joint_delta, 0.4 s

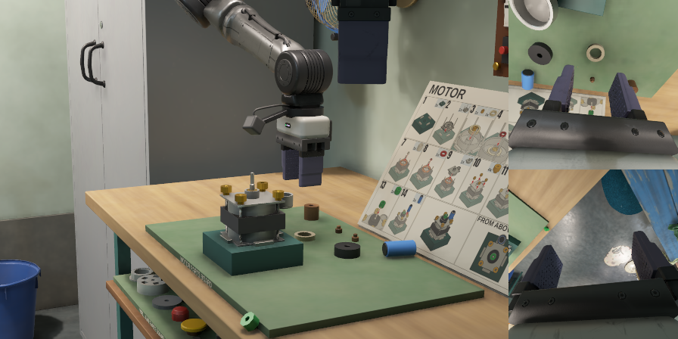R joints 52 61 -60 122 73 -95 55, 420 -300 361, 0 0 -100, 0 -100 0, 94. L joints 24 57 -65 110 47 -71 -97, 344 305 125, 0 -1 -100, -51 86 0, 48. Torso joints 590. Base. Camera 400 -1014 418, -10 97 -21, 99 10 0

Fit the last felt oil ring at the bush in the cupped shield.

R499500500500499501500500 L469445499368475575443500
